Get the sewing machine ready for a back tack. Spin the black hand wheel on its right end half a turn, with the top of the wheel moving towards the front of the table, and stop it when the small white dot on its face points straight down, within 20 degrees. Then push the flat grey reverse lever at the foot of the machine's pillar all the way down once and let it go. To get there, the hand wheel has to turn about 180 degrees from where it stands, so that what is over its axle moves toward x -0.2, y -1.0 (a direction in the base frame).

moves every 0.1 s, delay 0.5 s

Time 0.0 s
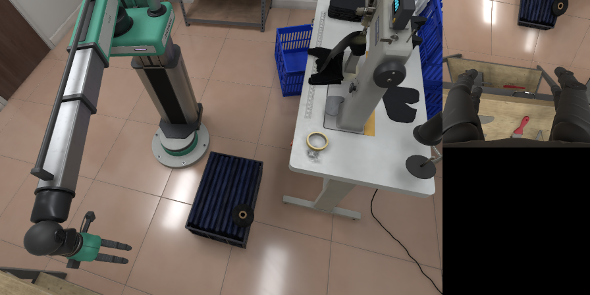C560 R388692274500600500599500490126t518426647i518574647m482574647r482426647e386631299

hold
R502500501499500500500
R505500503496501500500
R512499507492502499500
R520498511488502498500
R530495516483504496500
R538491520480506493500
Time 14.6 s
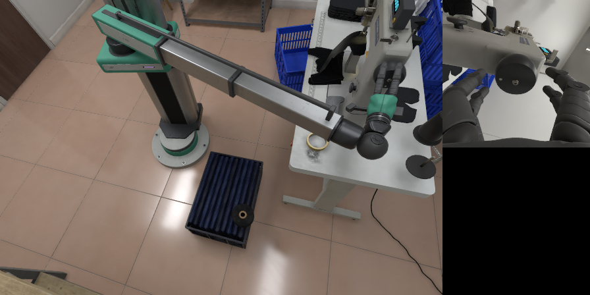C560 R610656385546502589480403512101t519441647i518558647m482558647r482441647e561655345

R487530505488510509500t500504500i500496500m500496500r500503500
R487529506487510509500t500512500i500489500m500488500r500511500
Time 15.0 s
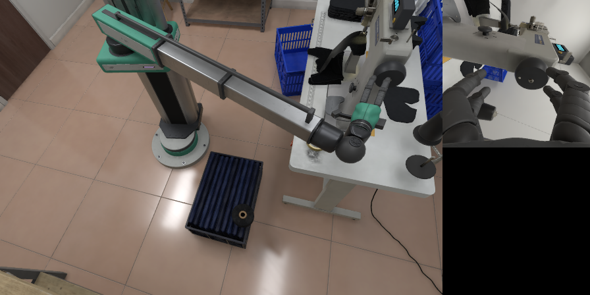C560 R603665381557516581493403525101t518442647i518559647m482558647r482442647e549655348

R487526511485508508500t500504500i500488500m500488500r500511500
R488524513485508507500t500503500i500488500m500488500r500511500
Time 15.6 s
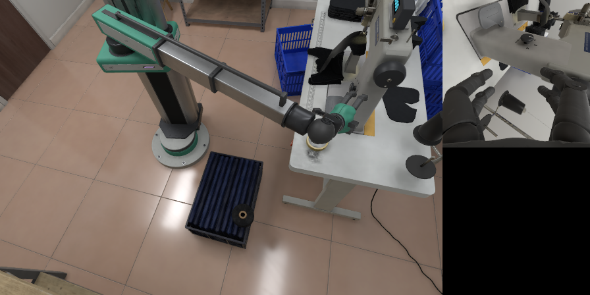C560 R594686384567551554520417553077t518453647i518546647m482545647r482453647e532655369

R491511519483504503500t500512500i500495500m500495500r500506500
R493509521483503502500t500501500i500497499r500504499
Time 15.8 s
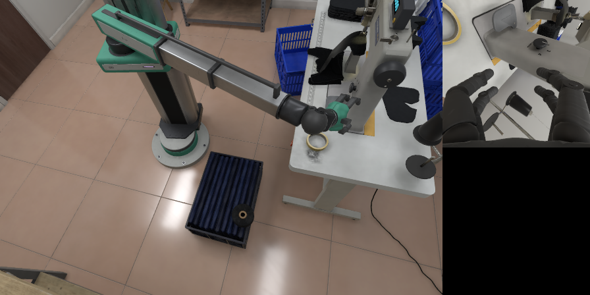C560 R592690386567558547525423559070t518455647i518540647m482540647r482459647e531655373

R494505523482502502500t500504499i500489498m500489498r500511498
R495502525482501501500t500501500i500498500m500499500r500502500
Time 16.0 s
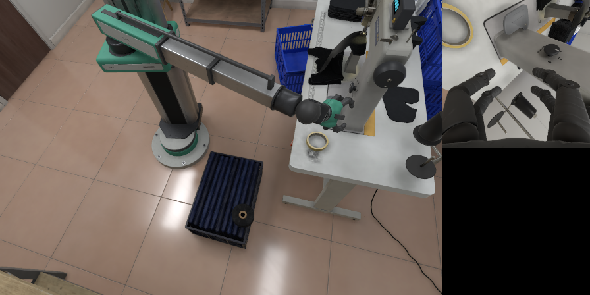C560 R589695389567565535531432566059t518458647i518534647m482533647r482465647e528655382

R497499526482501500500t500508498i500494498m500494498r500507498
R499496528482500498500t500502501i500504501m500504501r500496501
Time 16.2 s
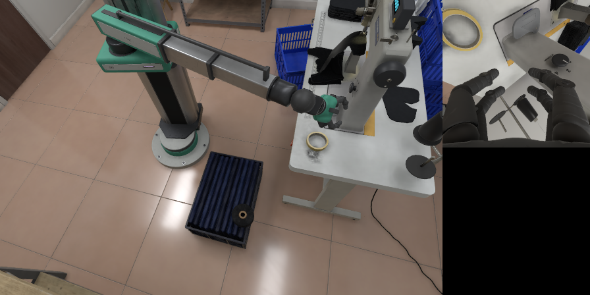C560 R587698393567571524535442573047t518465647i518528647m482527647r482471647e525655392

R501493530482498498500t500502500i500498500m500499500r500502500
R505492532483497497500t500500501i500504501m500504501r500496501
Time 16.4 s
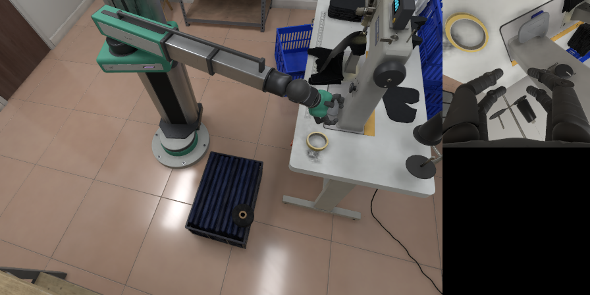C560 R585701397566574513538452579040t518471647i518526647m482526647r482474647e523655402

R509490533484496497500
R511490531487496497500
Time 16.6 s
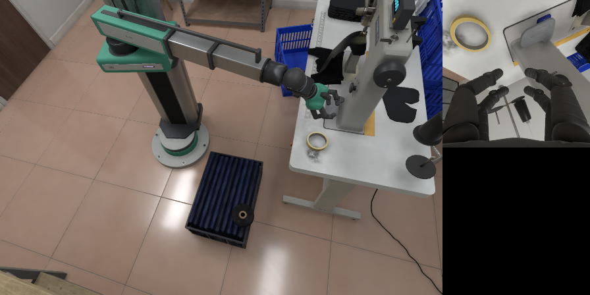C560 R583701402566575502538464585034t518471646i518521646m482521646r482479646e521655413

R512491526490496497500r500498500
R510494518494497498500
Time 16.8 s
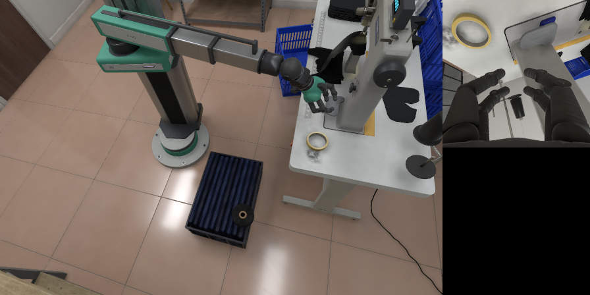C560 R583700409568573489537478590031t518475646i518522646m482522646r482479646e518655430

R506497510497498499500
R503498504
